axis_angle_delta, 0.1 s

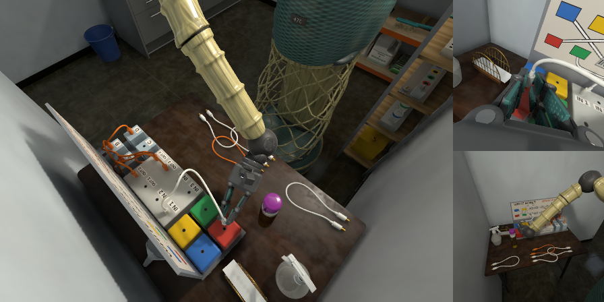R 835 207 144, 89 17 -43, 18 -98 0, 15. Base. Camera 951 336 801, -36 -35 -86, -65 76 -4

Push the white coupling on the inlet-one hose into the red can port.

position: -0.1 -0.1 -0.6; rotation: -0.63 -0.70 -0.34 0.3; gripper: 0.0
base: 0.0 0.0 0.0
